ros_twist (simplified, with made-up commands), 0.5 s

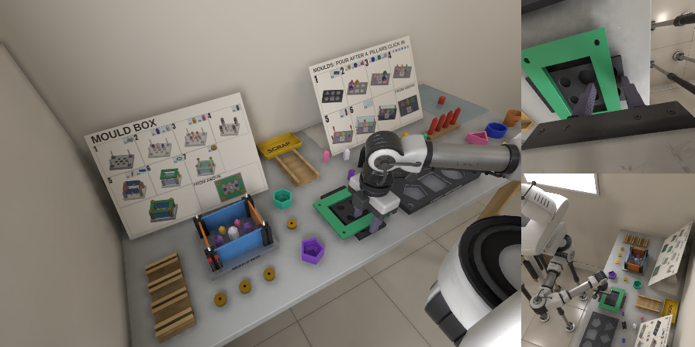R 524 -110 23, 0 0 -100, -100 -1 0, 46. Base. Camera 237 259 597, 70 -25 -67, -43 -90 -11

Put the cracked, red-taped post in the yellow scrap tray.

twist: {linear: {x: -0.001, y: 0.003, z: 0.145}, angular: {x: 0.00, y: 0.00, z: -0.42}}
gripper: {position: 0.047}
cmd_vel: {linear: {x: 0.000, y: 0.000}, angular: {z: 0.000}}
